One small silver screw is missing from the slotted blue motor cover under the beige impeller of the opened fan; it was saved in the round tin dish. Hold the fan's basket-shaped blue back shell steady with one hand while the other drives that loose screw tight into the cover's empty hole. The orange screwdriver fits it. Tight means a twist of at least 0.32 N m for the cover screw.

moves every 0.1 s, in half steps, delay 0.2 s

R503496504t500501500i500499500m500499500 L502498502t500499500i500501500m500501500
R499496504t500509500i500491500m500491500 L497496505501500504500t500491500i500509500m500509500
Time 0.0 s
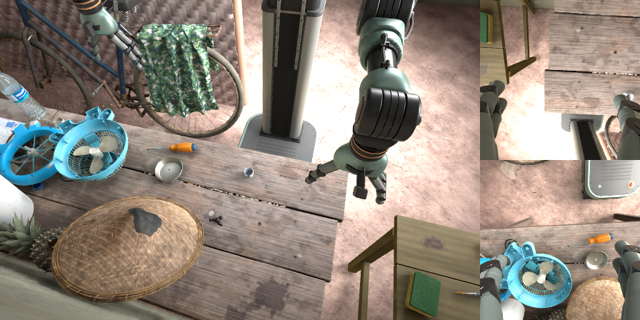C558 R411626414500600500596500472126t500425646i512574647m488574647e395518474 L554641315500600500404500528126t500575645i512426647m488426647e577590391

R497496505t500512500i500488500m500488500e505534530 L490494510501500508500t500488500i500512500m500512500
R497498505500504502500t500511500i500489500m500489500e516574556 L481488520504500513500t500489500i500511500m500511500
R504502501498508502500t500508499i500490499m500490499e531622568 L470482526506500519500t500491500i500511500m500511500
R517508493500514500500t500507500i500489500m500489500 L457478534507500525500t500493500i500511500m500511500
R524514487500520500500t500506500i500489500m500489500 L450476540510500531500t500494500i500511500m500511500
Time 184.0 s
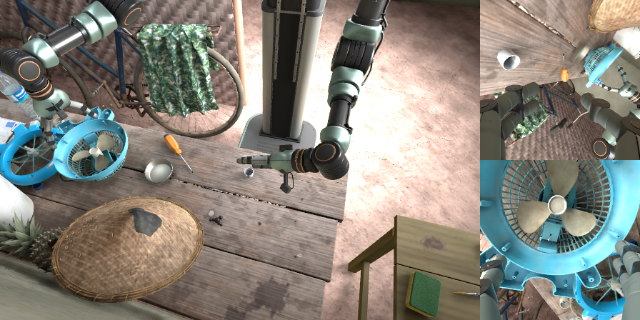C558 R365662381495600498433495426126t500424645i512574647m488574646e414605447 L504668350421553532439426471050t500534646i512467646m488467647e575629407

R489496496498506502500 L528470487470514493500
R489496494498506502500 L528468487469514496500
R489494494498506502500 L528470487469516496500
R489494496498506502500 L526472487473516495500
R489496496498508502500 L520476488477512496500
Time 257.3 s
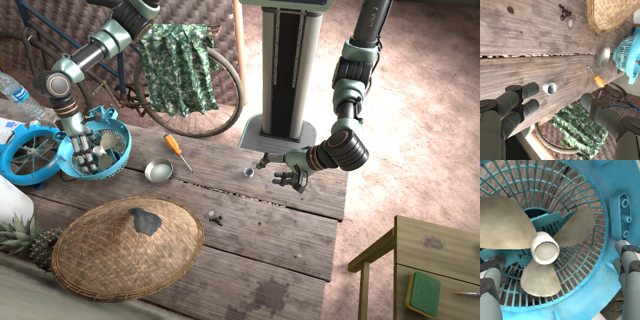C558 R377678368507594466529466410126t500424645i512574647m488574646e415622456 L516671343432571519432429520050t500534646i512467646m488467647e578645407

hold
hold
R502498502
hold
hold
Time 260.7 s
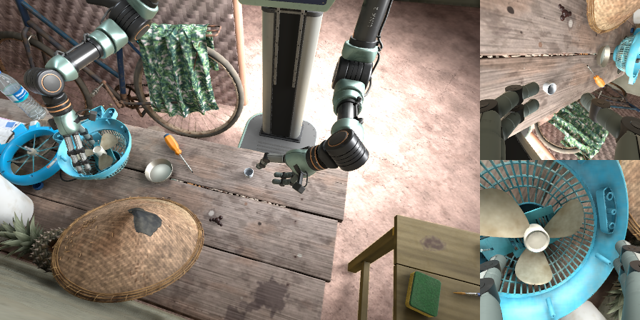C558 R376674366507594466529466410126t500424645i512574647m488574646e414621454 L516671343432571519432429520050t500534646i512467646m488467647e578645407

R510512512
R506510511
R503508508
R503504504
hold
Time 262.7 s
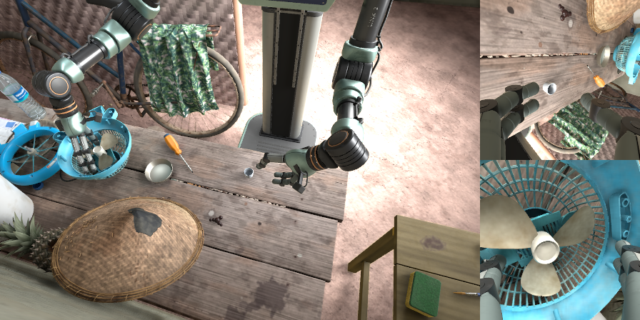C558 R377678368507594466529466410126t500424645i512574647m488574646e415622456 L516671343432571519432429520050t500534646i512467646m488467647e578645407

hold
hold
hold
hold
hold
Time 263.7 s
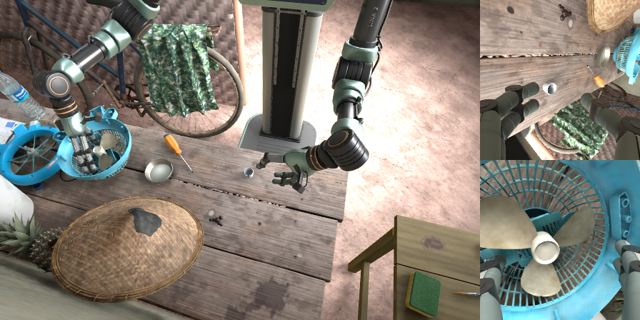C558 R377678368507594466529466410126t500425645i512574647m488574646e415622456 L516671343432571519432429520050t500534646i512467646m488467647e578645407

hold
hold
hold
hold
hold
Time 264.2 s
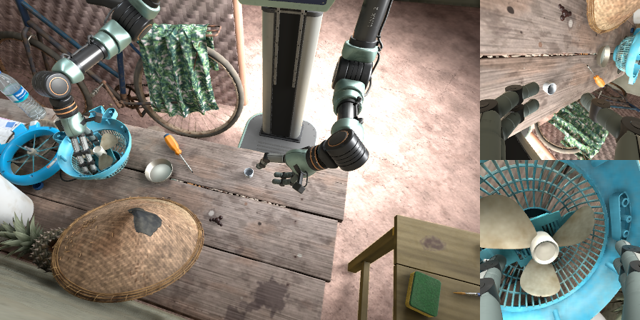C558 R377679368507594466528466410126t500425645i512574647m488574646e415622456 L516671343432571519432429520050t500534646i512467646m488467647e578645407

hold
hold
hold
R502496502
hold
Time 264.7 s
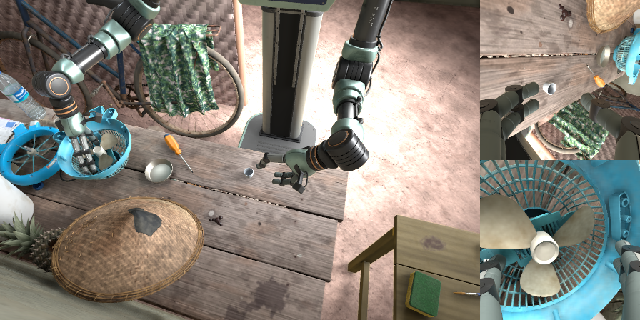C558 R377679368507594466529466410126t500425645i512574647m488574646e415622456 L516671343432571519432429520050t500534646i512467646m488467647e578645407

hold
R502496502
R500494502
hold
R503496504
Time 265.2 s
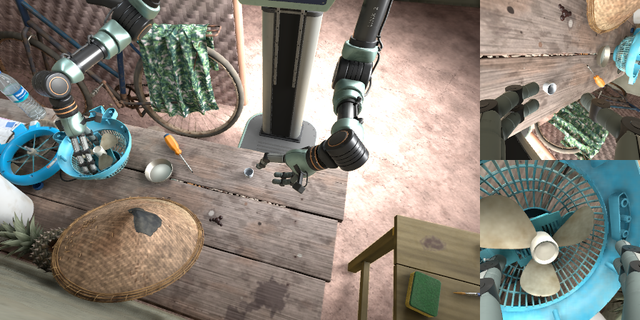C558 R377678368507594466529466410126t500425645i512574647m488574646e415622456 L516671343432571519432429520050t500534646i512467646m488467647e578645407

hold
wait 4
R502498502
R502500500
hold
hold
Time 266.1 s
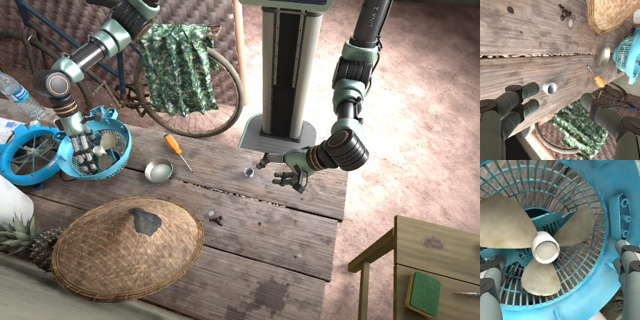C558 R377678369507594466529466410126t500425645i512574647m488574646e415622456 L516671343432571519432429520050t500534646i512467646m488467647e578645407

hold
hold
hold
hold
hold
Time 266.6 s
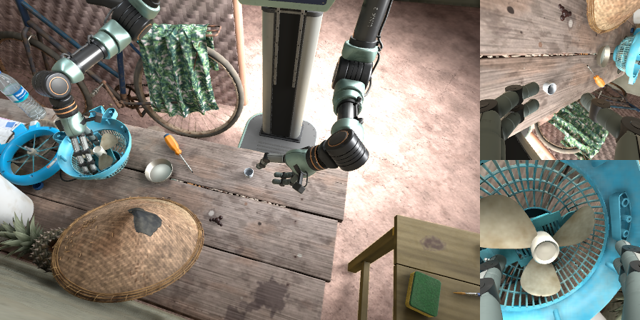C558 R377678368507594466528466410126t500425645i512574647m488574646e415622456 L516671343432571519432429520050t500534646i512467646m488467647e578645407

hold
hold
hold
hold
hold
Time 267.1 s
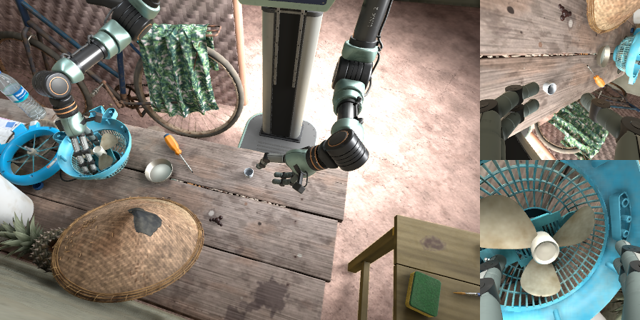C558 R377679368507594466529466410126t500425645i512574647m488574646e415622456 L516671343432571519432429520050t500534646i512467646m488467647e578645407

hold
R502498500
hold
hold
hold
hold
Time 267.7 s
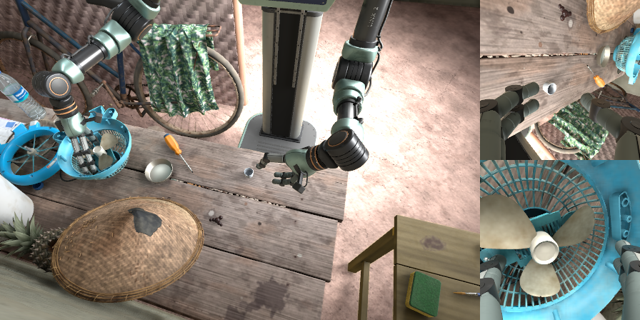C558 R377679368507594466528466410126t500425645i512574647m488574646e415622456 L516671343432571519432429520050t500534646i512467646m488467647e578645407

hold
hold
hold
hold
hold
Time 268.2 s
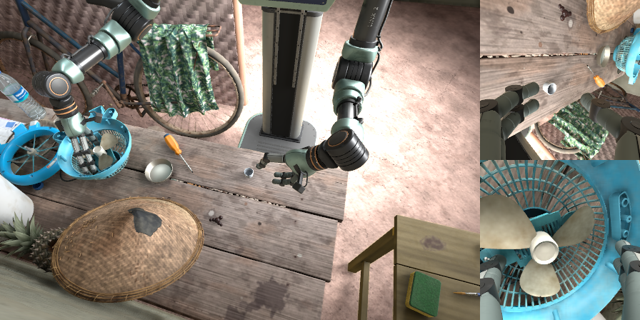C558 R377679368507594466529466410126t500425645i512574647m488574646e415622456 L516671343432571519432429520050t500534646i512467646m488467647e578645407

hold
R502498502
hold
hold
hold
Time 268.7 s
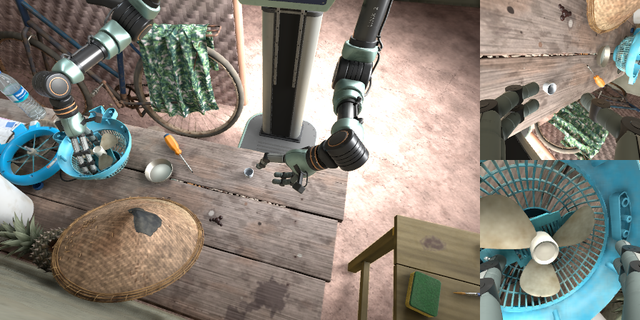C558 R377679368507594466529466410126t500425645i512574647m488574646e415622456 L516671343432571519432429520050t500534646i512467646m488467647e578645407

hold
hold
hold
hold
hold
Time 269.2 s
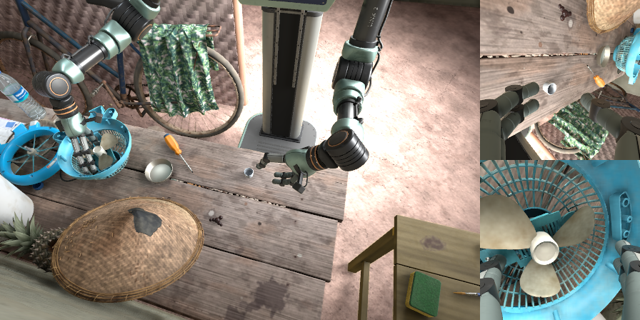C558 R377679368507594466529466410126t500425645i512574647m488574646e415622456 L516671343432571519432429520050t500534646i512467646m488467647e578645407

hold
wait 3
R502498502
hold
R504498501
hold
